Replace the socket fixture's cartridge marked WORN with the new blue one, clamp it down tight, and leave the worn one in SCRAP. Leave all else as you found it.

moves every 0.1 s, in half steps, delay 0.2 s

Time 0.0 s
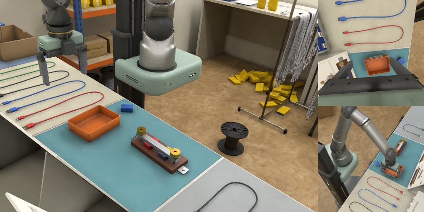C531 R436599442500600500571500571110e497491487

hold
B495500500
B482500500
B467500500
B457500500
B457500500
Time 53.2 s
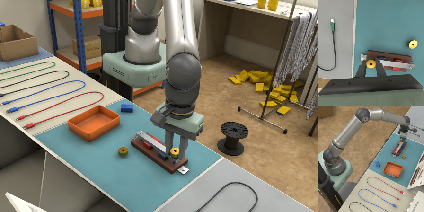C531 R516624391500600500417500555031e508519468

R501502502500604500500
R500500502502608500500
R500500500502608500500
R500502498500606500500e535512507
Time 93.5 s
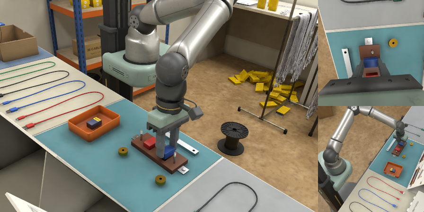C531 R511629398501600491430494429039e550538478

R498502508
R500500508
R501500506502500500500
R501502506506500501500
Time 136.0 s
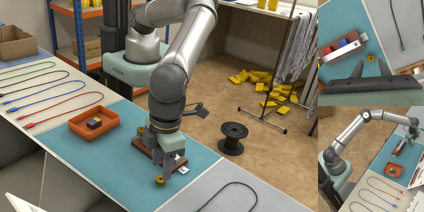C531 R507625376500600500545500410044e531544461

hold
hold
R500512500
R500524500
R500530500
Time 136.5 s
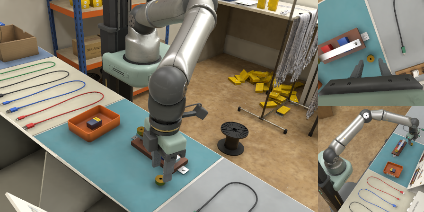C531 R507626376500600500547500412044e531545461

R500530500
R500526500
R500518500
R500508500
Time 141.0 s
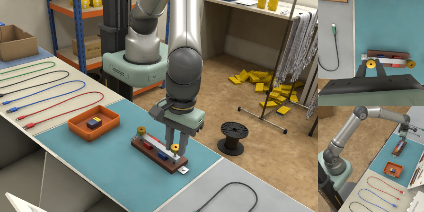C531 R516621391500600500418500557026e514518470

R500510500
R500506500
R500502500
hold
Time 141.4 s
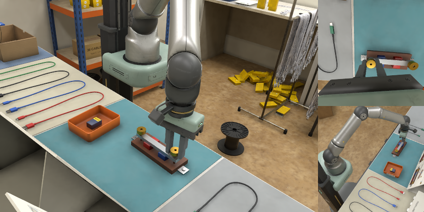C531 R516624391500600500418500557026e514519469

hold
R500502500500514500500
R500502500500532500500
R500502500500562500500
R500502500500590500500e530512503
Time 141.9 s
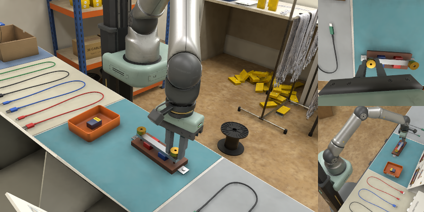C531 R516624391500600500421500561026e514519469

R500502500500600500500
R500502500500604498500
R500502500500604498500e534514504
R500502500500604500500
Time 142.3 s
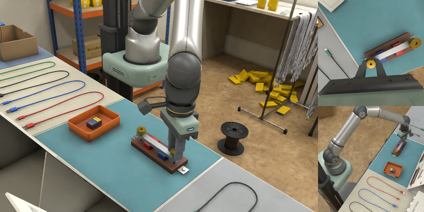C531 R516624391500600500469500595026e520521470

R500502500500604500500
R500502500500602500500
R500502500502602500500
R500502500502604500500e532524504
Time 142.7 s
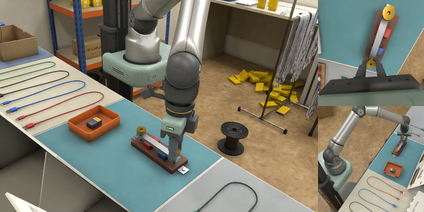C531 R516624391501600500547500588026e526524471

R500502500500604500500
R500502500500602500500
R500502500500602500500e528524503
R500502500500602500500
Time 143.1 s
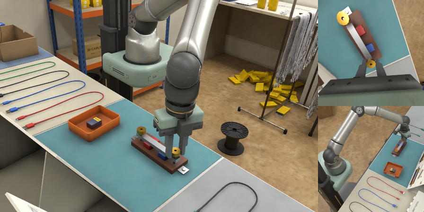C531 R516624391500600499596500527026e533528472

R500502500500602500500
R500502500500602500500e527526500
R500502500500604500500
R498502500500604500500
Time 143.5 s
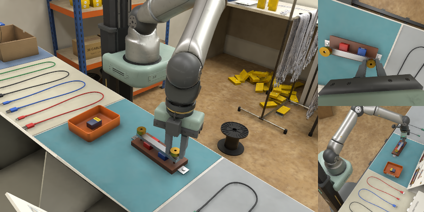C531 R516624391500600499587500451026e539533473

R498502500500602500500e520528501
R498502500500602500500
R500502500500602500500
R500502500500602500500e518528500
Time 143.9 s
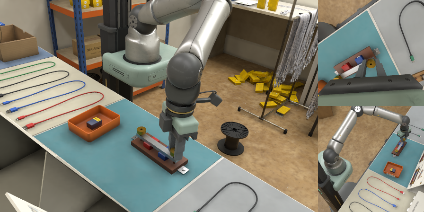C531 R516624391500600500525500403026e544538473

R500502500500604500500
R500502502500604500500
R500502502500602500500e513524499
R500502502500600500500
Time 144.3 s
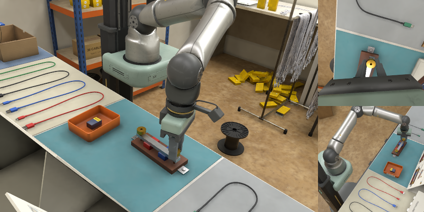C531 R516624391500600500448500414026e547544473

R500502502500586500500
R500502502500566500500
R500502502500536500500e506514499
hold
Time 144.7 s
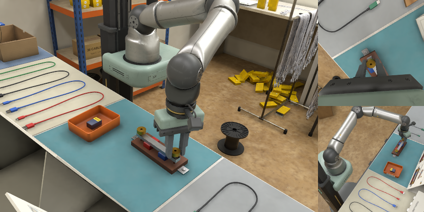C531 R516624391500600500404500471026e550548473

hold
R500500500500500500500
hold
hold
hold
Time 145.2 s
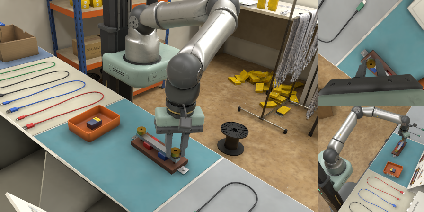C531 R516624391500600500401500488026e550550473

R500500500500486500510
R500502500500468500500
R500502500500438500500
R500500502500410500500e492482500
R500500500500398500500
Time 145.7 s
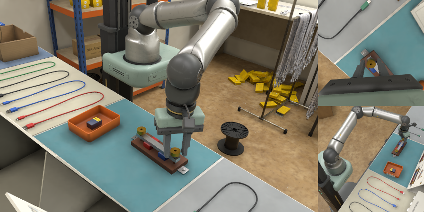C531 R516624391500600500403500476036e550549473

R500500500500396500500
R500498500500396500500e488480499
R500498500500398500500
R500500500500398500500
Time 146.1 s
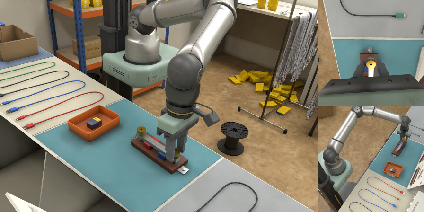C531 R516624391500600500445500416036e547544473

R498500500500398500500e484478498
R500500500500396500500
R502500500500396500500
R500498500500396500500e482478500
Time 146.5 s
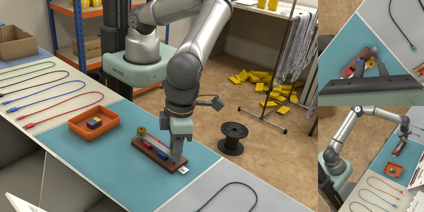C531 R516624391500600500521500402036e544539473

R500500500500396500500
R500500500500398500500
R498498500500398500500
R500498500500398500500e478480497
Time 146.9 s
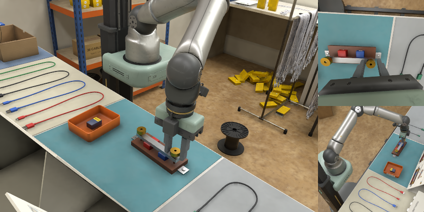C531 R516624391500600500585500448036e539534473

R500500500500398500500
R502500500500396500500
R500500500500396500500
R500498500500398500500e476484498
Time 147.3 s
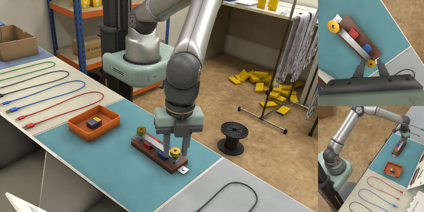C531 R516624391501600500597499524036e534529472

R500500500500398500500
R500500500500396500500
R498500500498396500500
R500498500498398500500e474486498
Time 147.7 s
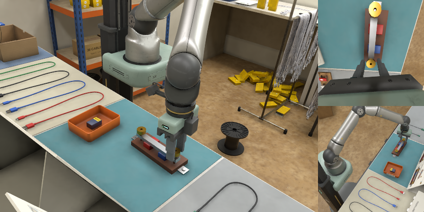C531 R516624391500600500550499587036e527525471

R502498500500398500500
R502500500500396500500
R498500500500400500500
R500500500500416500500e479494495
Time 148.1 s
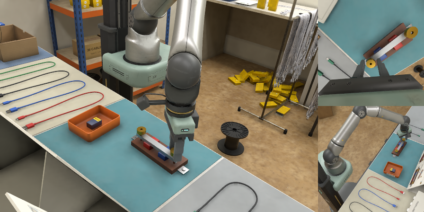C531 R517624391500600500472500596036e521522470

R500500500500434500500
R500500500500464500500
R498500500500490500500
hold
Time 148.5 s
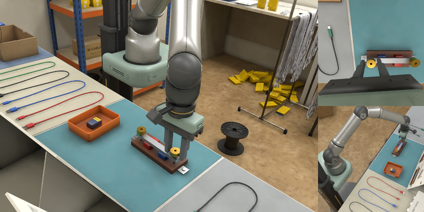C531 R516624391500600501419500559036e515520469

hold
R500500500500514500482
R500500500500532500500
R500500500500562500500
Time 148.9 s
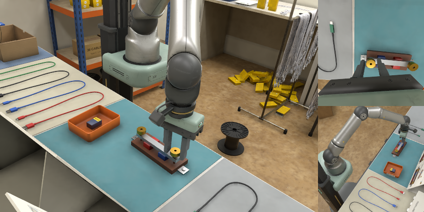C531 R516624391500600501418500557033e515520469

R500500500500588500500e530508505
R500500500500600500500
R500500500500602500490
R500500500500602500500
